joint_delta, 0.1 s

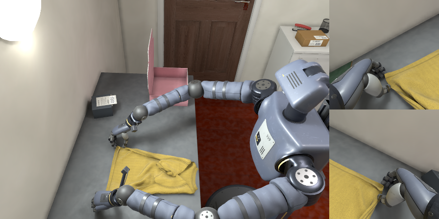R joints 70 29 -77 60 60 -43 44, 747 -168 822, 6 26 -96, 100 -4 5, 30, tips 15 24 124, 21 69 126, 4 70 125, -12 70 122, -28 72 109. L joints 79 21 -94 48 77 -37 36, 765 130 822, 3 -23 -97, -100 5 -4, 29, tips 14 -25 124, 21 -69 125, 4 -69 125, -13 -70 121, -27 -72 109. Torso joints 634. Base. Camera 523 635 1879, -1 -71 -70, -100 0 1

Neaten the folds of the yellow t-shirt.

R519507499502532481429506t500497500i500503500m500502500r500503500l500503500 L514512509510521480431505t501502500i500498500m500498500r500498500l500498500 B500500500
